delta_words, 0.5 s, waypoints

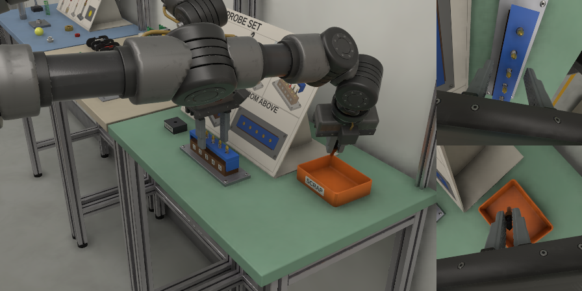R 234 522 945, -2 87 50, 100 -1 5, 11. L -16 559 1046, 0 100 0, -84 0 -54, 48. Base. Camera 620, 0 48 88, 100 1 0

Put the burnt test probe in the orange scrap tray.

R right 1 down 59 away 2 tipaway 0 close 11 L left 24 up 87 away 16 tipaway 0 open 22 B500500500
